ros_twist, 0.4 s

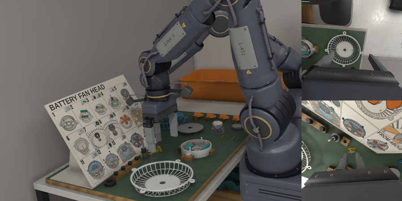R 532 5 75, 0 0 -100, 61 -79 0, 24. L 341 259 186, 0 0 -100, 0 100 0, 110. Base. Camera -223 1109 590, 55 -79 -27, -83 -54 -11

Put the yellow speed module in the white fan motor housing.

right_twist: {linear: {x: 0.000, y: 0.004, z: -0.084}, angular: {x: -0.02, y: 0.00, z: -0.05}}
right_gripper: {position: 0.024}
left_twist: {linear: {x: 0.000, y: 0.000, z: 0.000}, angular: {x: 0.00, y: 0.00, z: 0.00}}
left_gripper: {position: 0.110}
cmd_vel: {linear: {x: 0.000, y: 0.000}, angular: {z: 0.000}}
